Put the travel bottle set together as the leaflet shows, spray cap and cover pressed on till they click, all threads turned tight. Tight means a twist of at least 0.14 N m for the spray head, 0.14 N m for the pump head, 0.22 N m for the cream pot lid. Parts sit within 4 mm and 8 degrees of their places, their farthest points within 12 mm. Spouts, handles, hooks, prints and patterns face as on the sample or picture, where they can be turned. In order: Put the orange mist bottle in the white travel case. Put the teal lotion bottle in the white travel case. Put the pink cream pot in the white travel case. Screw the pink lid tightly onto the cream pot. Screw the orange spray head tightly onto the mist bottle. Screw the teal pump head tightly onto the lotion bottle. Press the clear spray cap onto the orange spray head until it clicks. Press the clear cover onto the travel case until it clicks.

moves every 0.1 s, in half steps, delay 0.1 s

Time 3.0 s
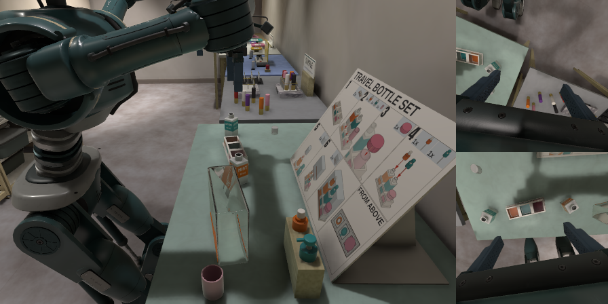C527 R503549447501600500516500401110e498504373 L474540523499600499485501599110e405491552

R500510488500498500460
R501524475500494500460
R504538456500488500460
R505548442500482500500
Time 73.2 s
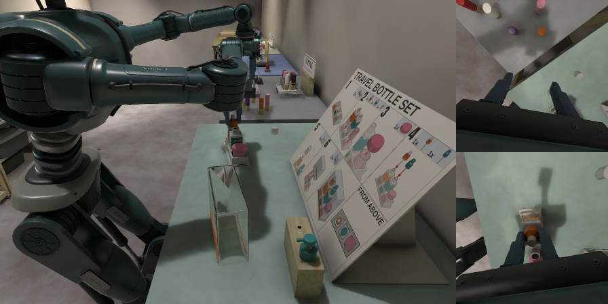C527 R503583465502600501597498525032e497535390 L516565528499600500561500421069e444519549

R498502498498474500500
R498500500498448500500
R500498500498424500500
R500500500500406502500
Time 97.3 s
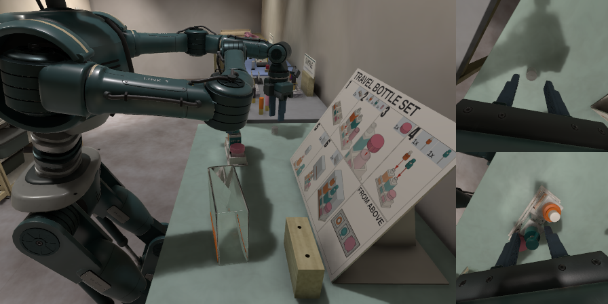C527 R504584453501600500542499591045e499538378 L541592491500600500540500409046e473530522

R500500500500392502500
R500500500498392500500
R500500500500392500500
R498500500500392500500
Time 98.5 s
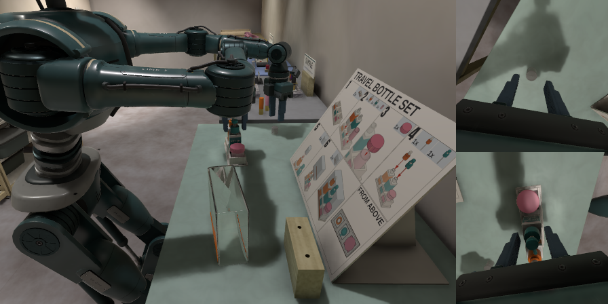C527 R504584453501600500408501460045e500532377 L541592491500600500540500409046e473530522

R500500502500392500500
R500500500500392500500
R500500500500392500500
R500500500500392500500
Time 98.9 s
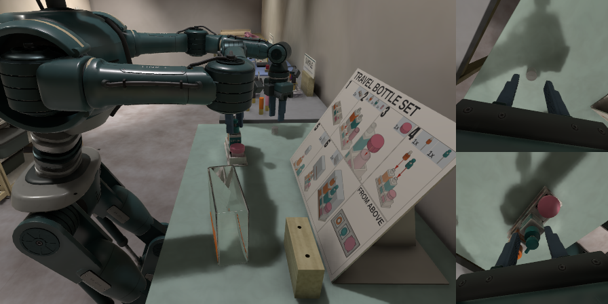C527 R504584453501600500466501406045e500531377 L541592491500600500540500409046e473530522

R500500500500392500500
R500500500500392500500
R500500500498392500500
R500500500498392500500
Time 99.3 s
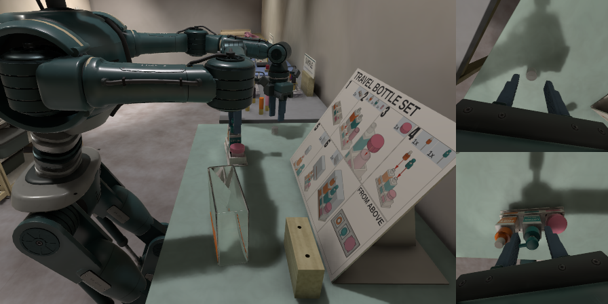C527 R504584453501600501544500410045e500530378 L541592491500600500540500409046e473530522

R500500500500396500500
R500500500500412502500
R500500500500432500500
R500500500500460500500
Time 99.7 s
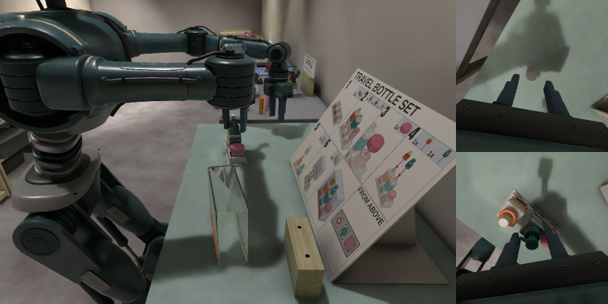C527 R504584453500600500589500455045e500529378 L541592491500600500540500409046e473530522

hold
hold
hold
R500500500500500500475
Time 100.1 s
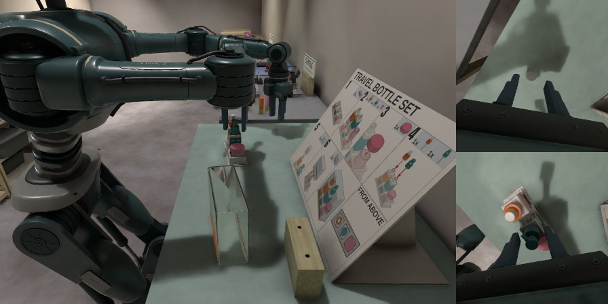C527 R504584453501600500596500471045e500529377 L541592491500600500540500409046e473530522

hold
hold
hold
hold
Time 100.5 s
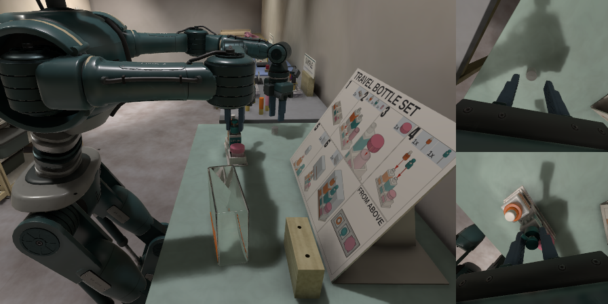C527 R504584453500600500596500472026e500529377 L541592491500600500540500409046e473530522

hold
R500500500500500500492
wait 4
R500506500
R500516500
R500524500500514500500
R500526500500540500500
R500528500500564500500
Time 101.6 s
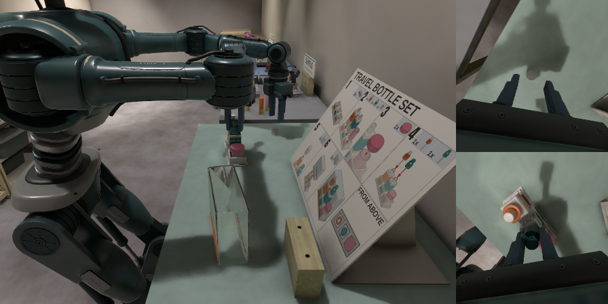C527 R504584453501600501591499459026e500529378 L541592491500600500540500409046e473530522

R500528500500582500500
R500528500500592500500
R500526500500594500500
R500526500500596500500
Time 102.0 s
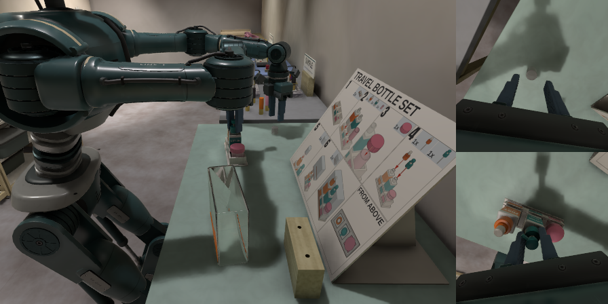C527 R504584453501600501556500417026e500530378 L541592491500600500540500409046e473530522

R500528500500596502500
R500528500500596502500
R500526500500594500500
R500526500500594500500
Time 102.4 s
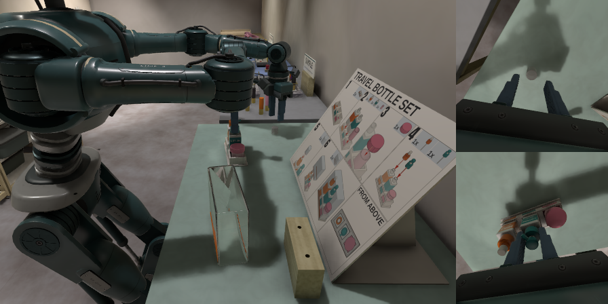C527 R504584453501600500480501402026e500531378 L541592491500600500540500409046e473530522

R500526500500596502500
R500528500500596500500
R500528500500596500500
R500528500500596500500
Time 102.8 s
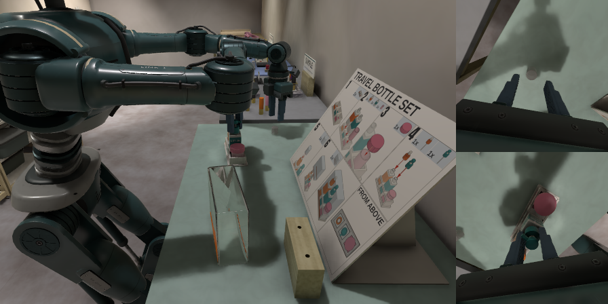C527 R504584453501600500427501432026e500532378 L541592491500600500540500409046e473530522

R500528498500594500500
R500528498500594500500
R500526498500596500500
R500528498500596500500
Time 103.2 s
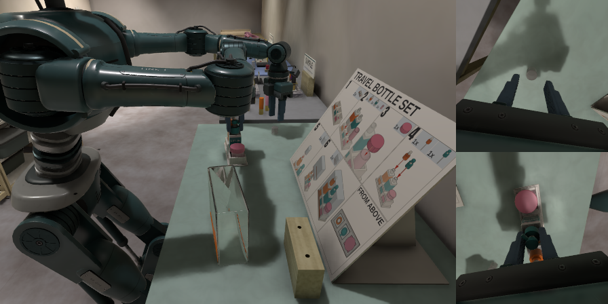C527 R504584453501600500400501503026e500533378 L541592491500600500540500409046e473530522

R500528500500596500500
R500528498500596500500
R500528498500596500500
R500528498500596500500
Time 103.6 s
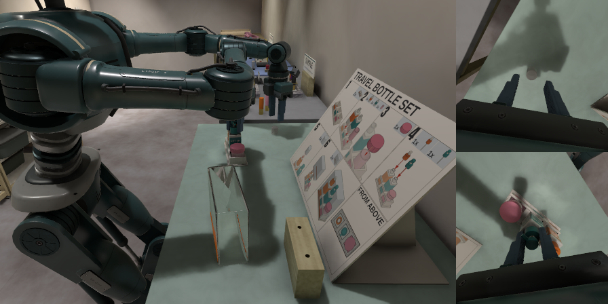C527 R504584453501600501421500561026e500534378 L541592491500600500540500409046e473530522

R500528498498596500500
R500528498498594502500
R500528498500588502500
R500528498498576500500
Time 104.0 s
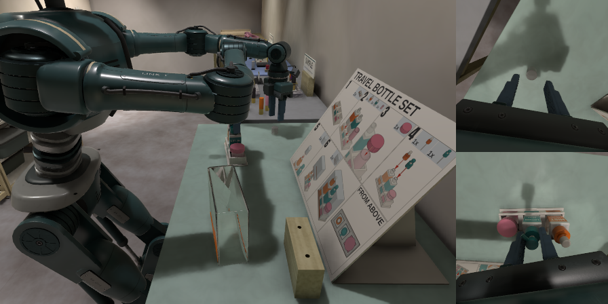C527 R504584453501600501478499598026e500536378 L541592491500600500540500409046e473530522

R500528498498562500500
R500528498500548502500
R500528498500540502500
R500528498498536500500
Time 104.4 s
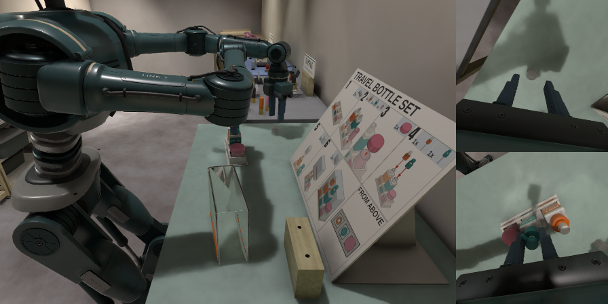C527 R504584453501600501520499598026e499537378 L541592491500600500540500409046e473530522

R500528498498536500500
R500528498500538502500
R500528498500534502500
R500528498498524502500
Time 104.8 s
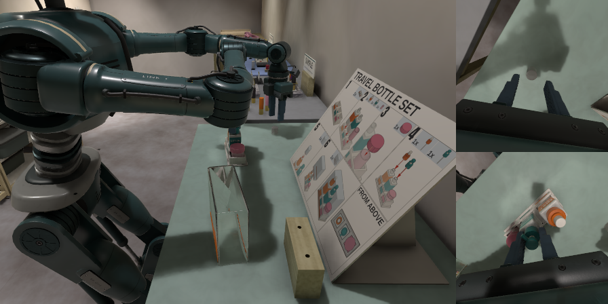C527 R504584453501600501544499590026e499538378 L541592491500600500540500409046e473530522

R502502502500496500500
hold
hold
hold
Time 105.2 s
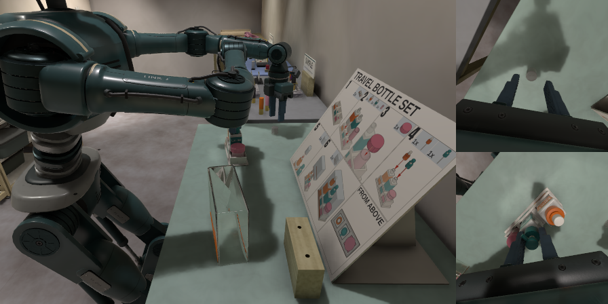C527 R504584454501600501545499589026e499538378 L541592491500600500540500409046e473530522

hold
hold
R500502498500500500519 L498518500
L498534498
L498544500
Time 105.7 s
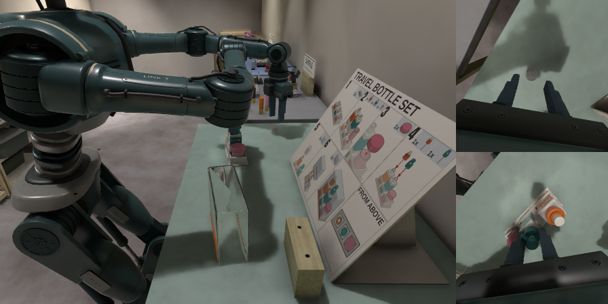C527 R504585453502600501545499589030e499538378 L540595491500600500540500409046e472532521

R500498502 L500544500
R500482500 L500538500
R500462500500498500500 L500528498500500500475
R499446496500492500500 L498516500
